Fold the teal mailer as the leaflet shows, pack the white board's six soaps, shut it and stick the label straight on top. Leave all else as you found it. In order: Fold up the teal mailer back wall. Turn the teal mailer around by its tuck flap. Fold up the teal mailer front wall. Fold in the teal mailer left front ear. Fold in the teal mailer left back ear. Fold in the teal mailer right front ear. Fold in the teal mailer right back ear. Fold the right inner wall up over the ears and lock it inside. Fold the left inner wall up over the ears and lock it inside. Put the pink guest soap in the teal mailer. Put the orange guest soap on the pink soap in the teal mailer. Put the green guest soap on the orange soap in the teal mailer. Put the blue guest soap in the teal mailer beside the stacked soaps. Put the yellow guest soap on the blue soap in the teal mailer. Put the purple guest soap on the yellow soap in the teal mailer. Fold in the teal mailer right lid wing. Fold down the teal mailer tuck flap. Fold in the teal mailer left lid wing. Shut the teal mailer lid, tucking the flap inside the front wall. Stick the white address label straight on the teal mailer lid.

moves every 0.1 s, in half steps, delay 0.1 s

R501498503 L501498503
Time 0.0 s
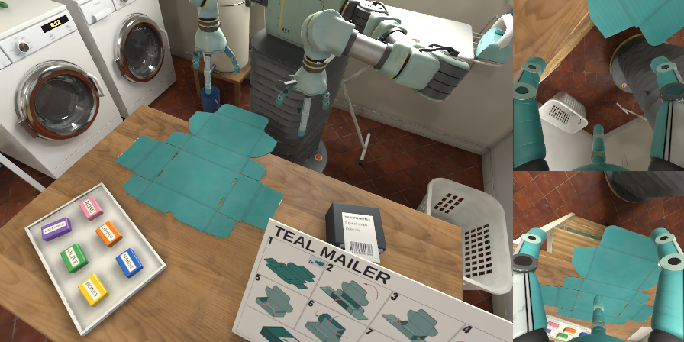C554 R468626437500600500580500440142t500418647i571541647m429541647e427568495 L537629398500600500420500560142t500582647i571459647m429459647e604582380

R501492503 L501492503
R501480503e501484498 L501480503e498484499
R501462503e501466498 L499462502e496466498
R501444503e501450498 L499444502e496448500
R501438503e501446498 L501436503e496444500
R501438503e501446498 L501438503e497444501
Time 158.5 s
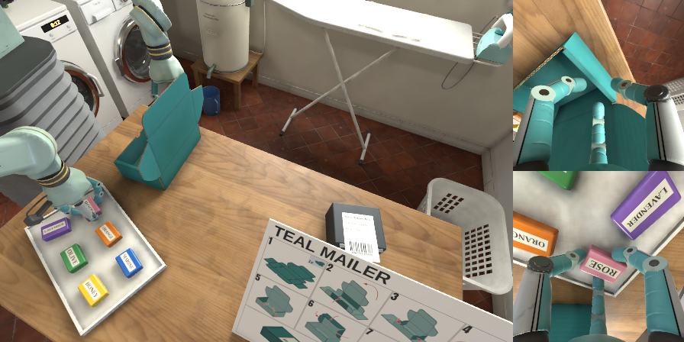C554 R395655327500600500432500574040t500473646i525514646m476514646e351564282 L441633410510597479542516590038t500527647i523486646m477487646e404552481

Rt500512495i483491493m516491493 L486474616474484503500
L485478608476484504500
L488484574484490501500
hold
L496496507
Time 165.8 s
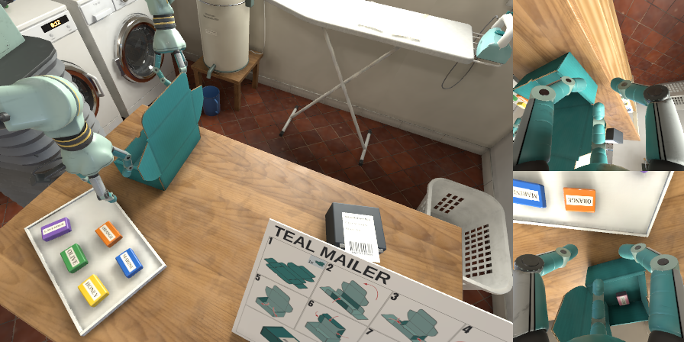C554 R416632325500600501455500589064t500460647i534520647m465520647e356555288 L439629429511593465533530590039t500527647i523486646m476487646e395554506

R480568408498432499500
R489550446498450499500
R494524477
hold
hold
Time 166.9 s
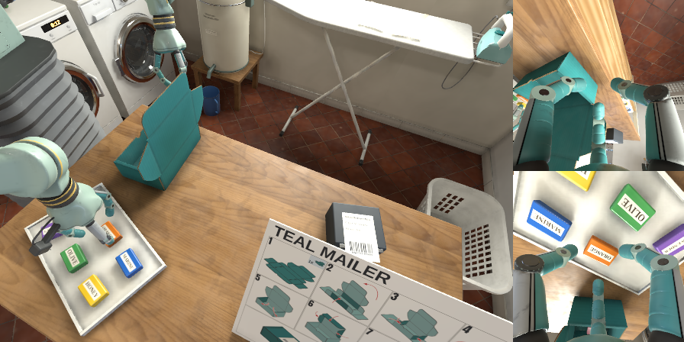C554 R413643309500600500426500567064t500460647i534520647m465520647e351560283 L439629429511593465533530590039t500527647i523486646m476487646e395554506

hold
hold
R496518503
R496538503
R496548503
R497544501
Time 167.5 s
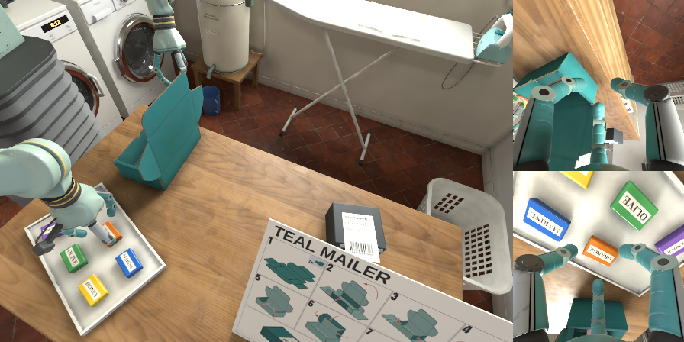C554 R413647310500600500426500567064t500460647i534520647m465520647e352563283 L439629429511593465533530590039t500527647i523486646m476487646e395554506

R497536501
R497532501t500505500i496498500m504498500
R497520501m505498500
Rt500505500i496498500m505498500
Rt500505500i496498500m505497500
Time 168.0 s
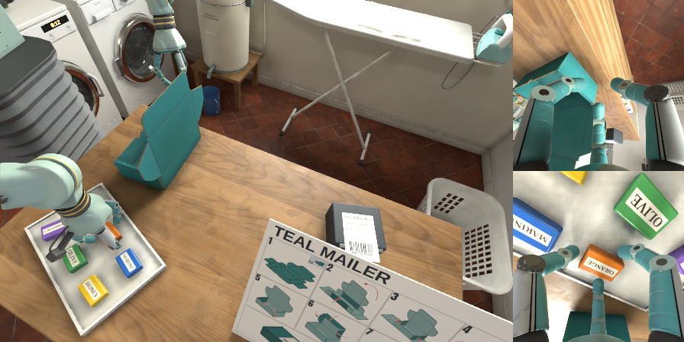C554 R413655310500600500426500567056t500464647i531518647m469518647e353567284 L439629429511593465533530590039t500527647i523486646m476487646e395554506

Rt500505500i496498500m504497500
Rt500505500i496497500m504497500
Rt500505500i496497500m505497500
Rt500505500i496497500
Rt500501500i495498500m501500500
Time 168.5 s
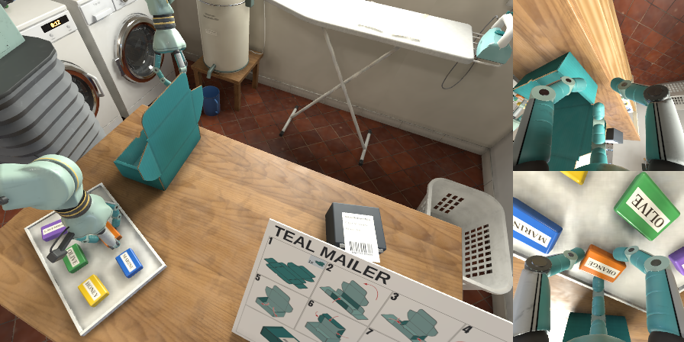C554 R413655310500600500426500567043t500471647i526515647m474515647e353567284 L439629429511593465533530590039t500527647i523486646m476487646e395554506

Rt500504498i495498498m505497498
Rt500509497i490494496m511493496
Rt500510496i489494495m513492494
R497494501t500511496i487493495m515492494
R497480501t500511496i486492494m516492493
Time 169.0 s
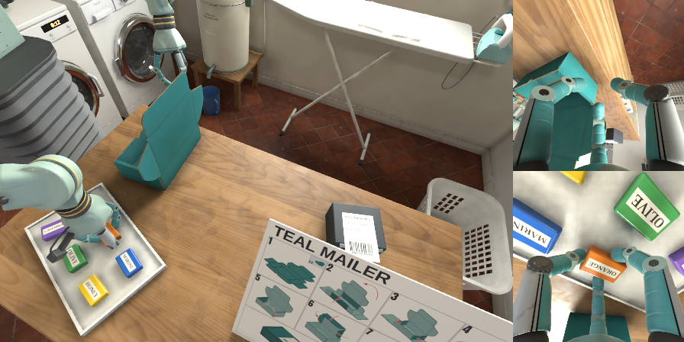C554 R413655310500600500426500567040t500473646i525514646m475514646e353567284 L439629429511593465533530590039t500527647i523486646m476487646e395554506

R497460505500502500500t500512496i484491493m517491493
R499438529500514500500
R502422559500530500500
R509416596500542500500e538454541
R516420621500550500500e557454561
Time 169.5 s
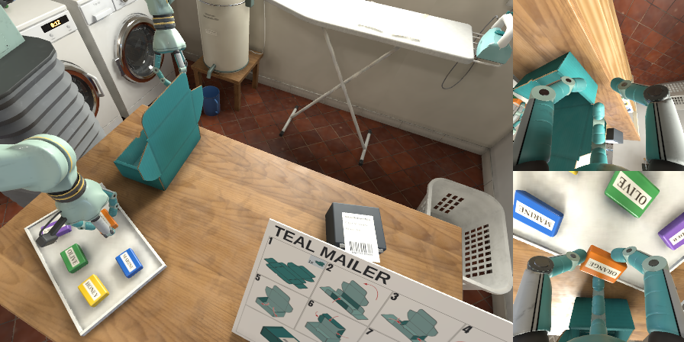C554 R414642318501600500436500577039t500473646i525514646m476514646e355560286 L439629428511593465533530590039t500527647i523486646m476487646e395554506

R526434638500552500500
R532450645500552500500
R537466647500550500500
R541476649500548500500
R543486648502550501500
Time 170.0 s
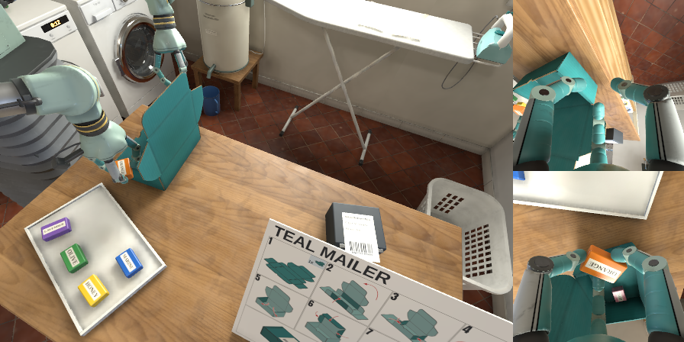C554 R421632346500600499467501594039t500473646i525514646m476514646e367554300 L439629429511593465533530590039t500527647i523486646m476487646e395554506

R545492649502550501500
R546500647500554500500
R545508644501560498500
R540512624501568498500
R530514597501568498500
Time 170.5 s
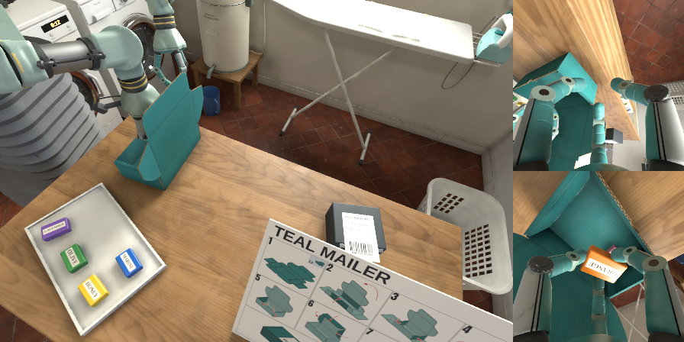C554 R433633382499600500514500599039t500473646i525514646m476514646e385558332 L439629429511593465533530590039t500527647i523486646m476487646e395554506

R517508555501550498500
R506504523
Ri483492493
R496498498
hold
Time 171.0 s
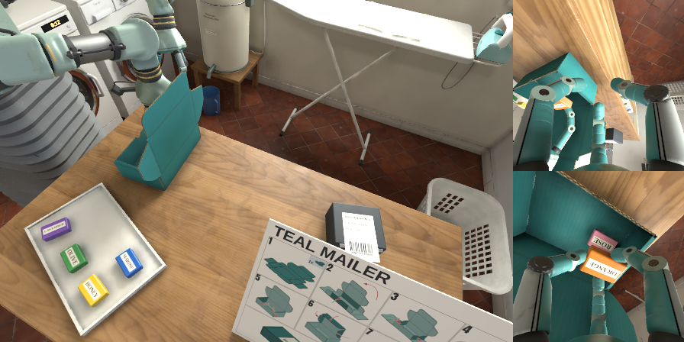C554 R436634389500600500535500594039t500474646i525514646m476514646e387561339 L439629429511593465533530590039t500527647i523486646m476487646e395554506

hold
hold
hold
R495498496
hold
hold
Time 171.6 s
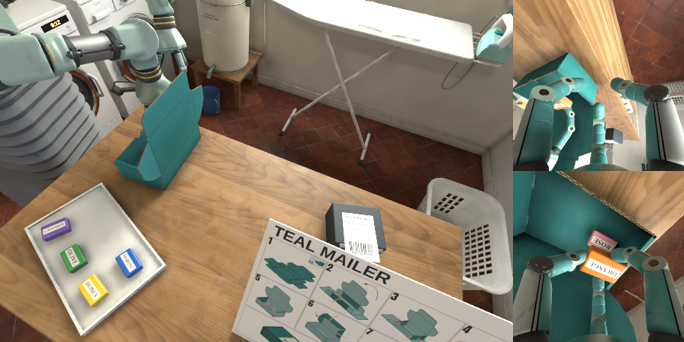C554 R436634389500600500535500594039t500474646i525514646m476514646e387561339 L439629429511593465533530590039t500527647i523486646m476487646e395554506

hold
hold
R496524498
R498554499
R498574499
R500572500
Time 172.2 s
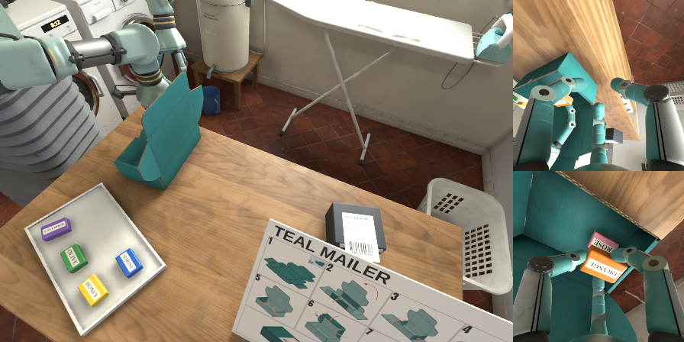C554 R436640389500600500535500594039t500474646i525514646m476514646e388566339 L439629429511593465533530590039t500527647i523486646m476487646e395554506

R498558499
R496544500t500509497i487494495m513493495
R496522498t500503499i495498499m504498499
R496508498t500499500i501500500m499500500
Rt500498500i502501500m498501500
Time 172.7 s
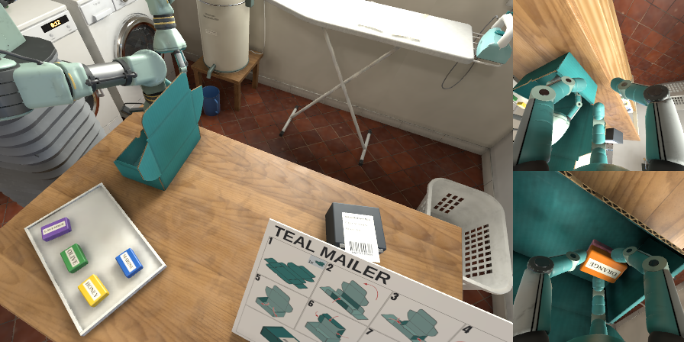C554 R436651389500600500535500594040t500473646i525514647m475514647e389572340 L439629429511593465533530590039t500527647i523486646m476487646e395554506

Rt500497500i503501500m498501500
Rt500496500i503502500m497502500
Rt500494500i504503500m496503500
Rm497502500
hold
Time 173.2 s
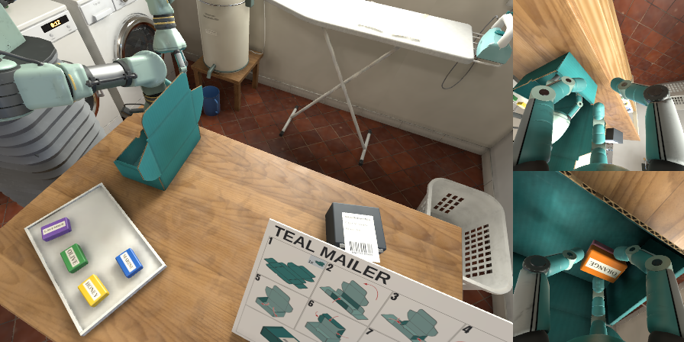C554 R436651389500600500535500594051t500467646i530517647m471517647e389572340 L439629429511593465533530590039t500527647i523486646m476487646e395554506

hold
R496494498
R498472499
R498446499
R498428499
R492424494500498500500t500495500i503502500m496502500
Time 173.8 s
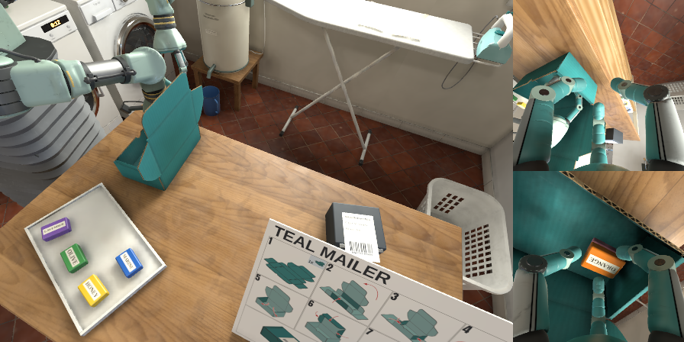C554 R436646389500600500535500594054t500465646i531518647m470517647e388567339 L439629429511593465533530590039t500527647i523486646m476487646e395554506

R476424466500484500500i504502500m495503500
R458426431500470500500
R444442390500462500500m498501500
R438460367500460500500
R436480353499462502500
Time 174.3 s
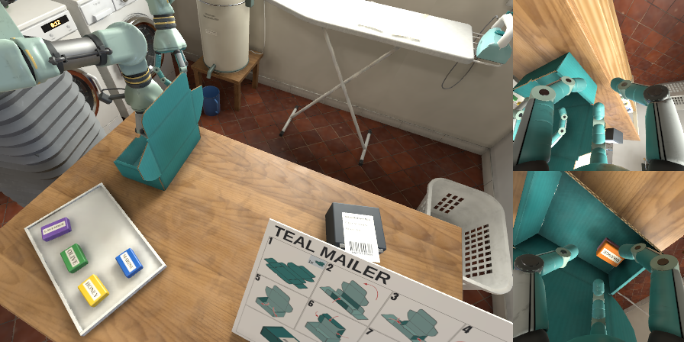C554 R429631376501600500518500598064t500460646i535520647m465520647e381556321 L439629429511593465533530589039t500527647i523486646m476487646e395554506

R440490350499466502500e429480376
R442498349499468502500
R442502349499468502500
R442508349499466502500
R442512349499466502500
